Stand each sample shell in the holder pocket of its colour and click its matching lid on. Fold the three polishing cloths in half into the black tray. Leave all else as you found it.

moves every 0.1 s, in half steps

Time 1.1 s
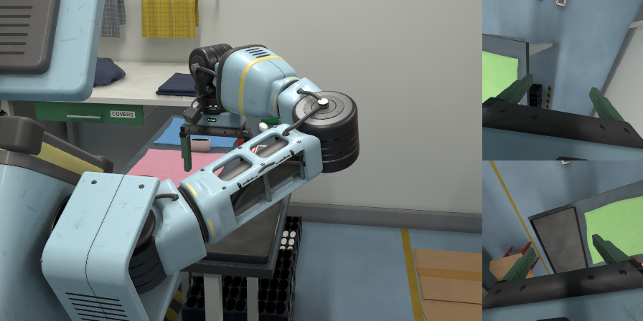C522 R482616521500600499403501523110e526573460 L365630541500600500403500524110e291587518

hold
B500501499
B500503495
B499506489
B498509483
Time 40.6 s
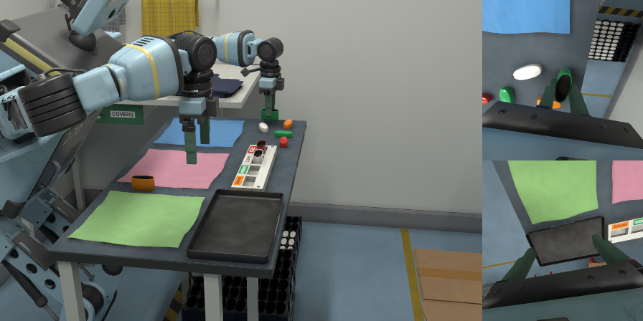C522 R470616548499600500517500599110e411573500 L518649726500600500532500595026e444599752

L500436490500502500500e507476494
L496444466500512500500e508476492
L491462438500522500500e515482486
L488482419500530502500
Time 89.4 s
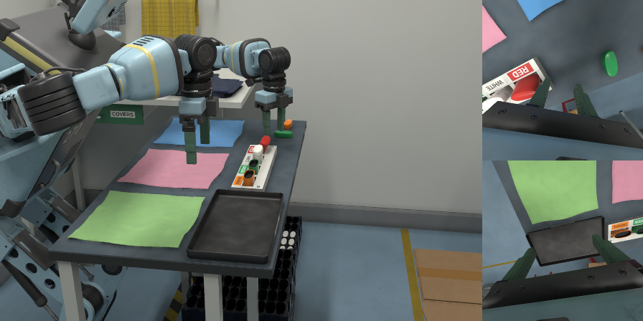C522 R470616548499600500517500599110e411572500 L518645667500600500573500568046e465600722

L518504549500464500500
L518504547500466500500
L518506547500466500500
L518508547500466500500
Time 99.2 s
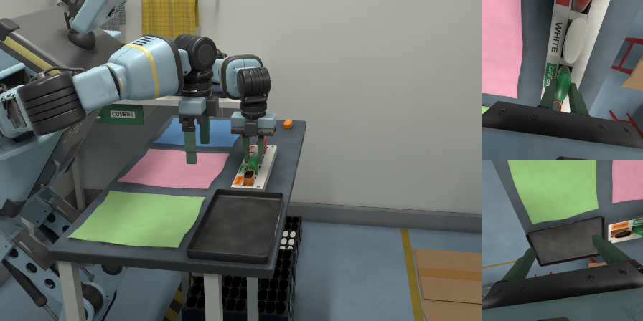C522 R470616548499600500517500599110e411572500 L501647611500600500598500481025e471600682

L500516500
L500520500
L500522500
L500524500
L500526500
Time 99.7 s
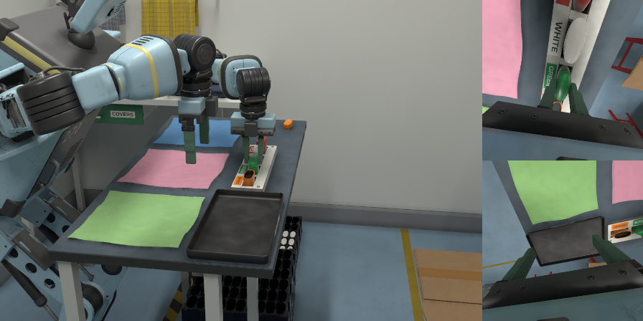C522 R469616548499600500517500599110e411572500 L501647611500600500598500481025e471600682

hold
L500524500
L500524500
hold
L500526500
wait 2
L500520500
L500514500
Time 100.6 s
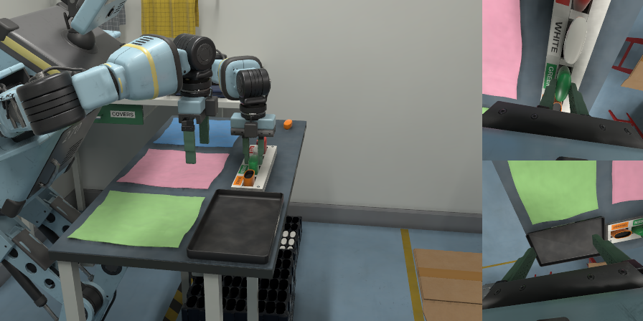C522 R469616548499600500517500599110e411572500 L501648611500600500598500481025e471601682

L500508500
L500502500
L500496498
L500494498
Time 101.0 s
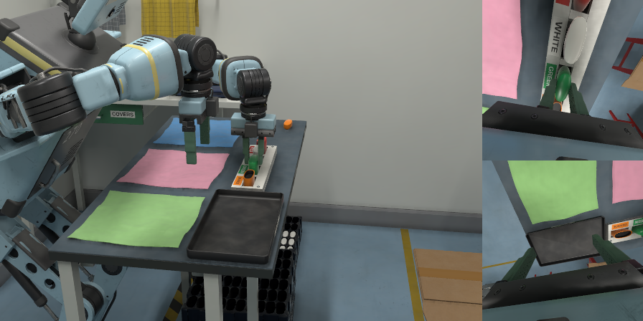C522 R470616548499600500517500599110e411572500 L501647611500600501598500481025e471601682

L500494500
L500496500
hold
hold
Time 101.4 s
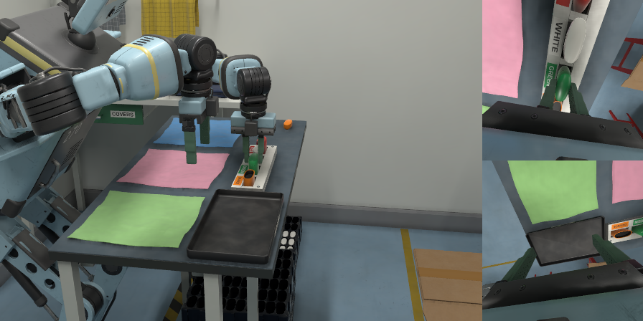C522 R470616548499600500517500599110e411572500 L501647611500600501598500481025e471600682

L500504500
L500506500500500500521
L500506500
hold
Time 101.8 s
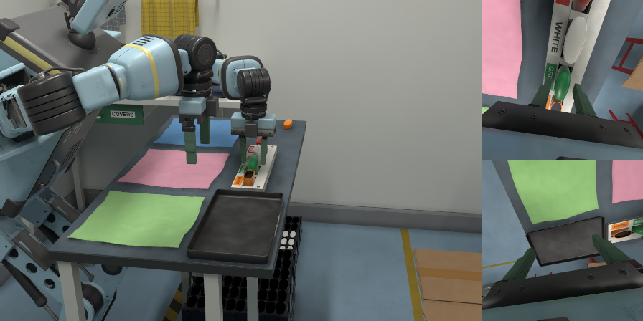C522 R470616548499600500517500599110e411572500 L501647611500600501598500481046e471601682

hold
hold
hold
L500484500
L501470504
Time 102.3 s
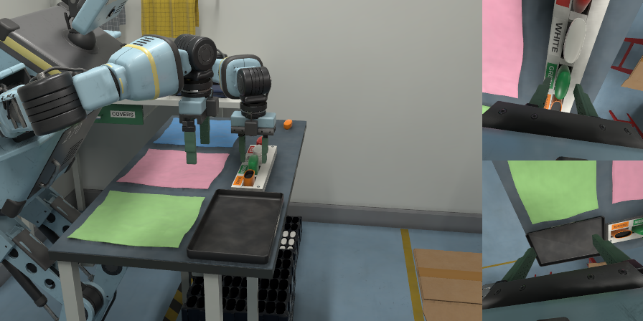C522 R470616548499600500517500599110e411572500 L501645611500600501598500481046e471600682

L508468525
L515476550500502500500
L522490573
L525502584500502500500e500498572
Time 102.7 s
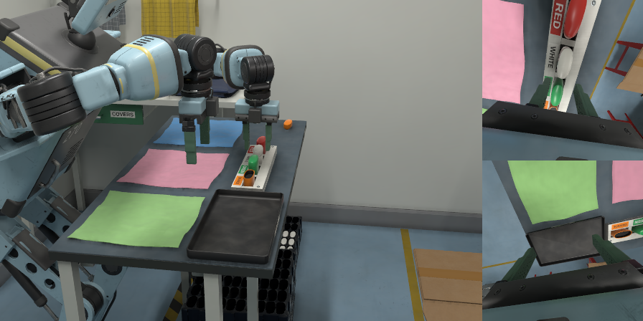C522 R470616548499600500517500599110e411572500 L504641621500600500598500480046e471598690

L527508590
L526506588500502500500
L526508588500502500500
L527508590500502500500
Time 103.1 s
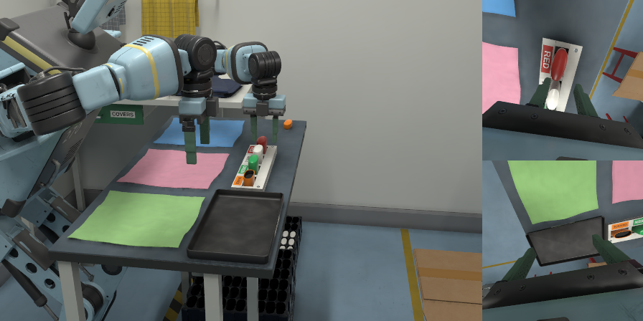C522 R470616548499600500517500599110e411572500 L511643642500600500598500479046e470599706

L527506590500502500500
L526506588e484498560
L526508588500502500500e483496556
L527508590
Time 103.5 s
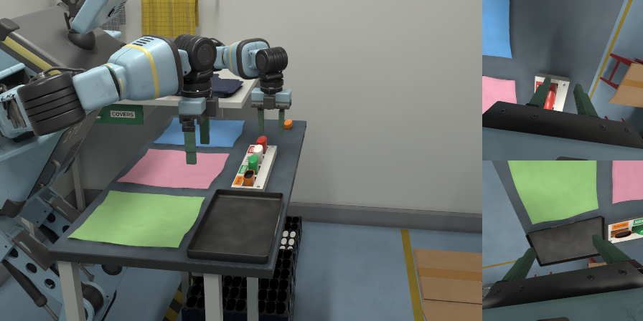C522 R470616548499600500517500599110e411572500 L516644662500600500597500477046e466599719

L529508590500502500500
L528506588
L526506588502502500500
L526506588502502500500
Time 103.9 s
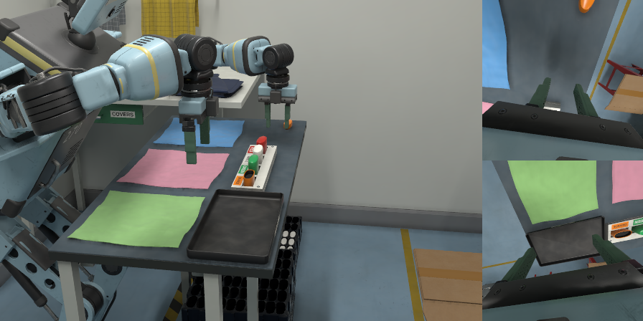C522 R470616548499600500517500599110e411572500 L522646681500600500597500476046e462600728

L528506588500502500500e483496531
L528508588500502500500e483494529
L527506590500502500500e485498524
L526508588e486498520
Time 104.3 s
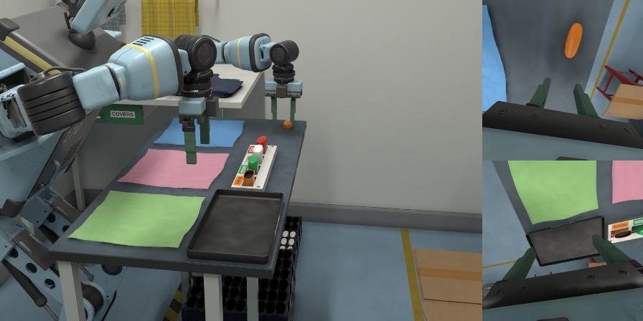C522 R470616548499600500517500599110e411572500 L528647700500600500597500475046e459600734

L525506582500502500500
L522506571
L518504555
L512504540
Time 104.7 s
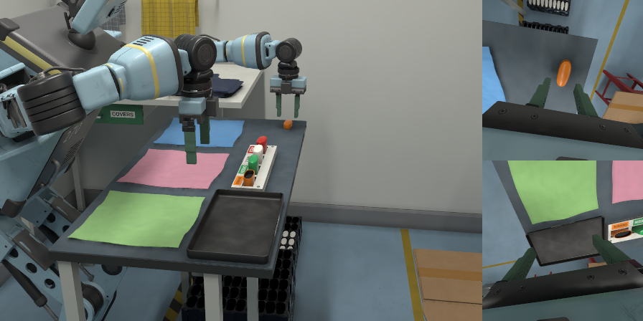C522 R470616548499600500517500599110e411572500 L532648714500600499597500474046e458600736

L507500521
L502500508
hold
hold
L500508498502502500500
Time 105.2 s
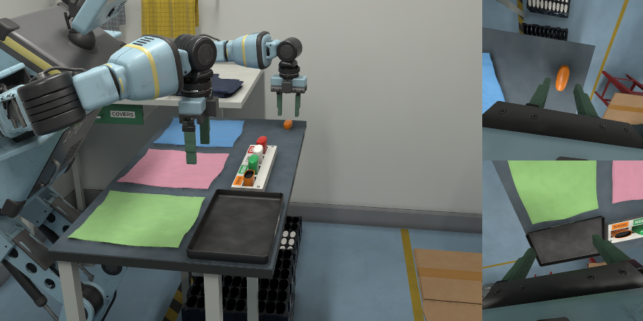C522 R470616548499600500517500599110e411572500 L532648716500600500597500474046e458600736

L500518500
L500530500
L500534500500502500500
L500532500
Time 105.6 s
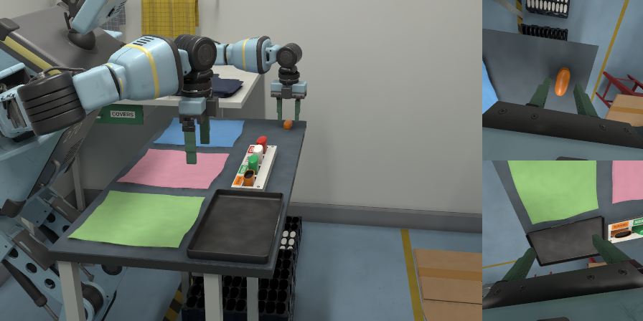C522 R470616548499600500517500599110e411572500 L532654716500600500596500472046e457602736

L500522500
L500512500
hold
hold
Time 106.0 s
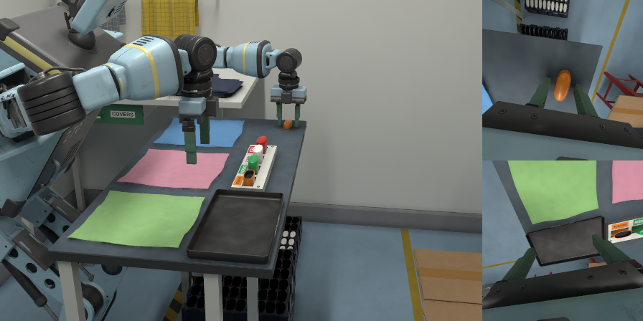C522 R470616548499600500517500599110e411572500 L532657716500600500596500472046e457603736

L500498500500500500495
hold
L500500500500500500495
hold
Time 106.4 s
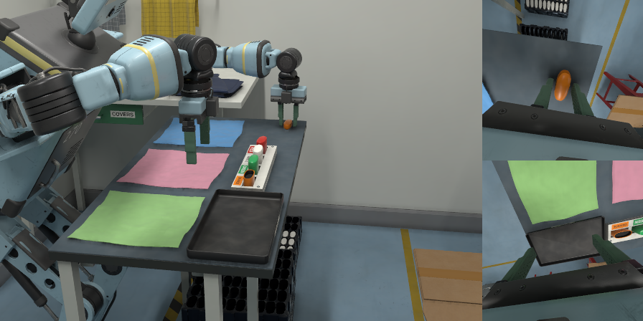C522 R470616548499600500517500599110e411572500 L532657716500600500596500472036e457603736

L500500500500500500495
hold
L500500500500500500495
hold
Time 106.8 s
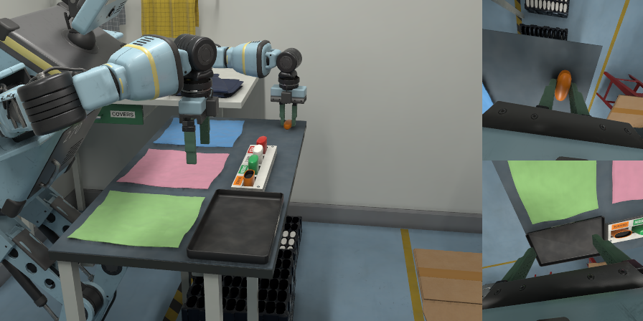C522 R470616548499600500517500599110e411572500 L532657716500600500596500472026e457603736

L500500500500500500495
hold
L500500500500500500495
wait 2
L500486500
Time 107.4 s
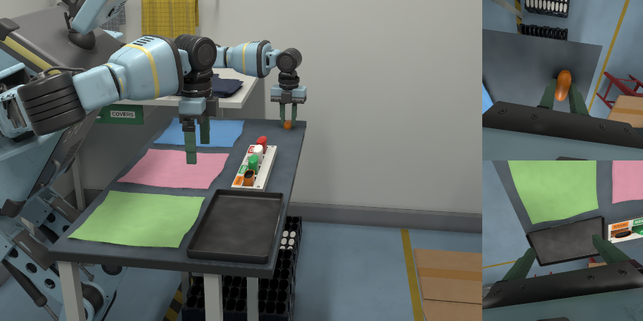C522 R470616548499600500517500599110e411572500 L532657716500600501596500472025e457603736

L500468500
L500446500
L499434496
L494432477e503466497
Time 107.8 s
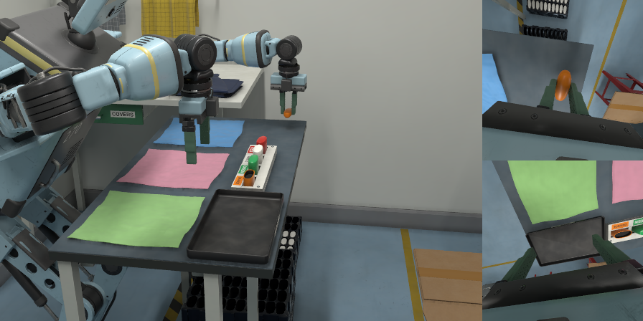C522 R470616548499600500517500599110e411572500 L532645715501600500596500472025e457599736

L488442453
L481464431500498500500
L475488418
L474502412
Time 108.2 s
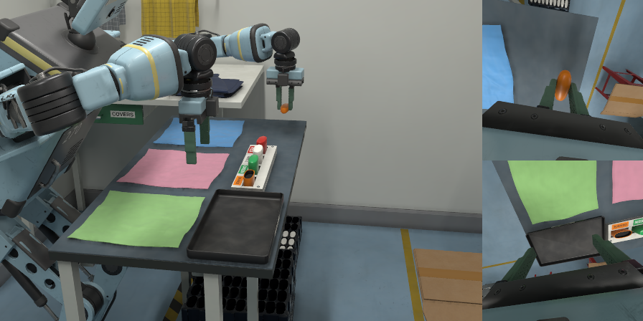C522 R470616548499600500517500599110e411572500 L528639700501600501596500473025e459596735

L476502411500498502500
L475500409e512498474
L474500412498498500500
L474500412498498500500
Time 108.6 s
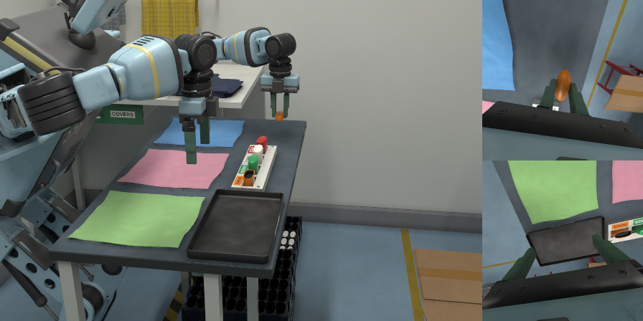C522 R470616548499600500517500599110e411572500 L522639681500600501597500475025e462596729

L474502412500498500500
L476500411500498500500
L476500411498498500500
L474500412498498500500e517496454
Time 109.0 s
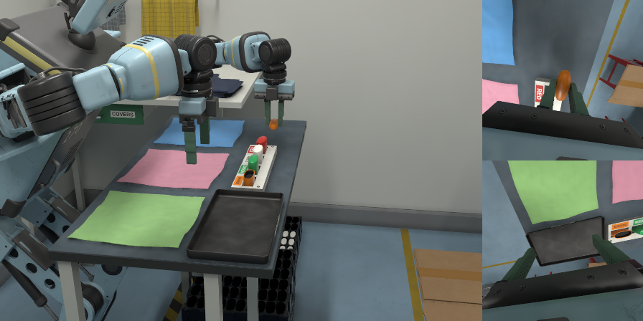C522 R470616548499600500517501599110e411572500 L517639662500600500597500476025e466598720

L474500412500498500500
L476500413500498500500
L476500413
L476500413498498500500
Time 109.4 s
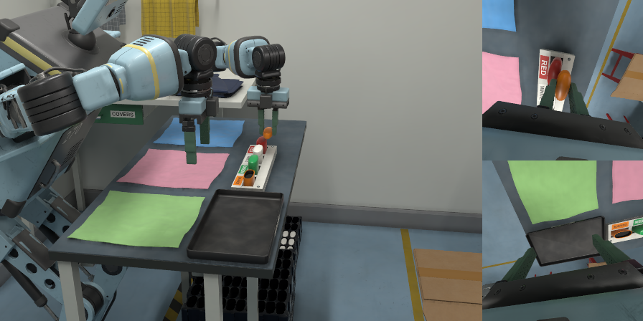C522 R470616548499600500517501599110e411572500 L512639643500600500597500477025e469597708

L476500411
L476500411500498500500e508492432
L474500412
L474498412500498498500
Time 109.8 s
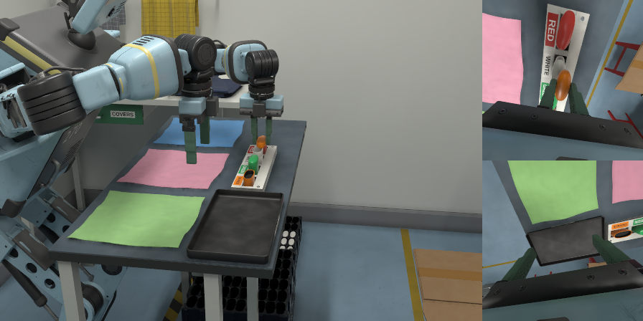C522 R470616548499600500517500599110e411572500 L506639624500600501598500479025e471596694

L476502411
L476500411500496500500
L476500413
L478500419
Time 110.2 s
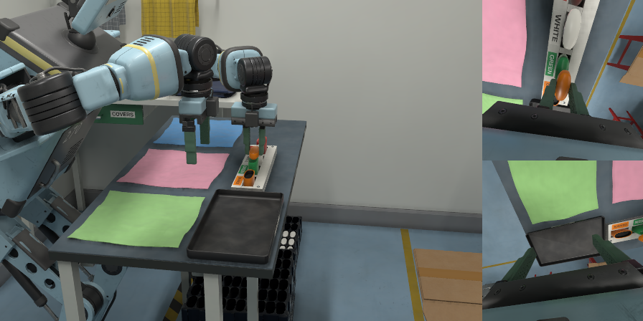C522 R470616548499600500517501599110e411572500 L501639605500600501598500481025e470596677

L480500429498498499500e488488435
L484500444
L488500460
L495500479
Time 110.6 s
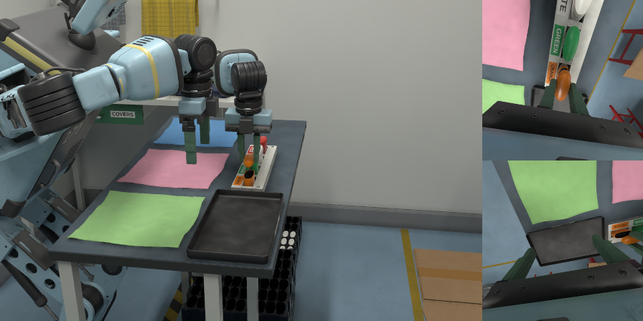C522 R470616548499600500517501599110e411572500 L498639594500600500598500481025e468595665

hold
hold
hold
L500502500
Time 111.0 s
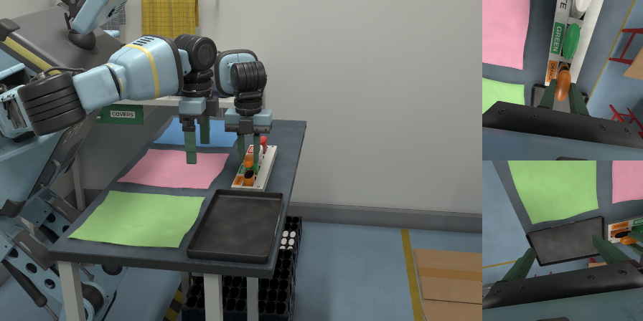C522 R470616548499600500517500599110e411572500 L498639594500600500598499481025e467595665

L500508500500502502500
L500512500500504502500
L498512500
L498510500502502500500
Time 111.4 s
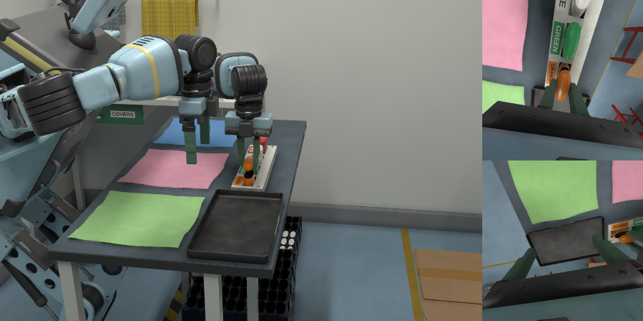C522 R470616548499600500517500599110e411572500 L498641594500600500598500480025e467596664

L500512500502502500500
L500512498500502500500
L500512500
L500512500
